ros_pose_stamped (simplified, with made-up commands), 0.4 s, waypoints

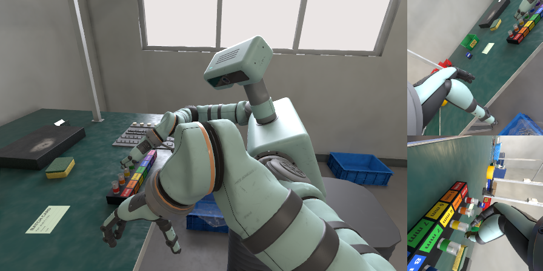R 592 90 80, 74 -8 -67, 16 99 5, 6, tips 13 26 105, 13 53 106, 6 36 62. L 355 434 194, 0 0 -100, -100 0 0, 81, tips 13 10 103, 18 -89 104, 3 -90 105. Base. Camera 224 648 494, 17 -88 -44, -98 -19 1
right_pose: {position: {x: 0.5924, y: 0.0899, z: 0.0801}, orientation: {x: 0.083, y: 0.910, z: -0.007, w: 0.407}}
right_gripper: {position: 0.0063}
right_thumb: {thumb_x: 0.0128, thumb_y: 0.0257, thumb_z: 0.1046}
right_index: {index_x: 0.0133, index_y: 0.0532, index_z: 0.1055}
right_middle: {middle_x: 0.0057, middle_y: 0.0360, middle_z: 0.0620}
left_pose: {position: {x: 0.3551, y: 0.4342, z: 0.1936}, orientation: {x: 0.707, y: -0.707, z: 0.000, w: 0.001}}
left_gripper: {position: 0.0806}
left_thumb: {thumb_x: 0.0127, thumb_y: 0.0103, thumb_z: 0.1033}
left_index: {index_x: 0.0178, index_y: -0.0890, index_z: 0.1043}
left_middle: {middle_x: 0.0034, middle_y: -0.0895, middle_z: 0.1052}
base: {forward: 0.0000, left: 0.0000, turn_left: 0.000}

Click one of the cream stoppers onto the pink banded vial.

right_pose: {position: {x: 0.5913, y: 0.0899, z: 0.0996}, orientation: {x: 0.083, y: 0.910, z: -0.007, w: 0.407}}
right_gripper: {position: 0.0070}
right_thumb: {thumb_x: 0.0129, thumb_y: 0.0255, thumb_z: 0.1046}
right_index: {index_x: 0.0124, index_y: 0.0540, index_z: 0.1055}
right_middle: {middle_x: 0.0057, middle_y: 0.0360, middle_z: 0.0622}
